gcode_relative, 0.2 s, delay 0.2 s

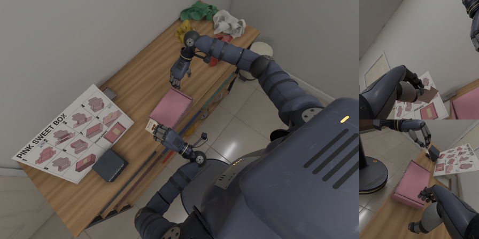R 577 -189 1004, 2 -15 -99, -12 98 -15, 70, tips 15 4 124, 21 89 125, 4 89 125, -13 90 122, -28 92 108. L 441 70 1028, 87 26 -41, -39 -12 -91, 0, tips 15 -43 124, 21 -53 125, 4 -52 125, -12 -51 121, -28 -50 110. Base. Camera 182 123 1749, 30 -20 -93, -63 -77 -4

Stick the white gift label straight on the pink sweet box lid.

T1 G91 G1 X0.0 Y0.0 Z0.0 A0.0 B0.0 C0.0 S69.4
T2 G91 G1 X15.6 Y-41.8 Z0.1 A0.2 B-0.5 C0.1 S0.0
T2 M100 (thumb) 0.0 -2.0 -1.1
T2 M100 (index) -1.0 1.3 -0.5
